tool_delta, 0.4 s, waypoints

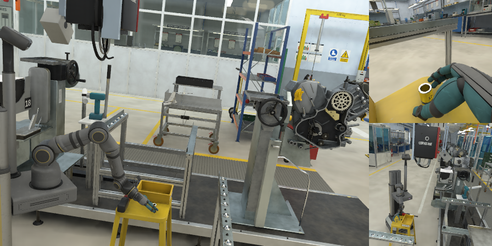R -68 835 1460, 70 63 34, 45 0 -89, 52, tips 13 7 105, 18 74 106, 4 69 105. Camera 1510, 3 24 97, 99 -12 0

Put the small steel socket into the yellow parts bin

R500500502500500500488t500506500i500496500m500492500
